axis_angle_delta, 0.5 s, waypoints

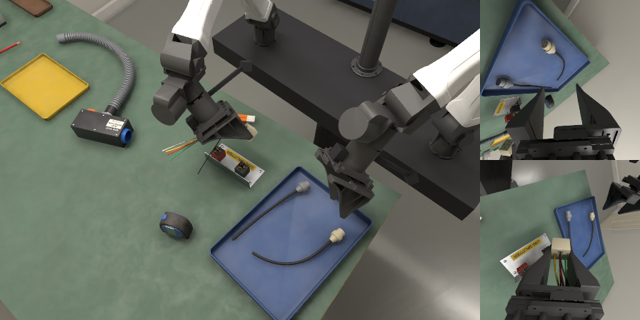R 398 -42 146, -12 61 -78, 42 74 52, 30. L 388 222 122, 70 -8 -71, 53 73 43, 60. Camera 756 349 866, -34 -41 -84, -70 71 -6

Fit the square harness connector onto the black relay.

right position: -0.7 0.6 -1.1; rotation: -0.04 -0.61 0.79 33.5; gripper: 2.0
left position: -8.9 6.2 2.2; rotation: -0.42 0.57 0.71 30.0
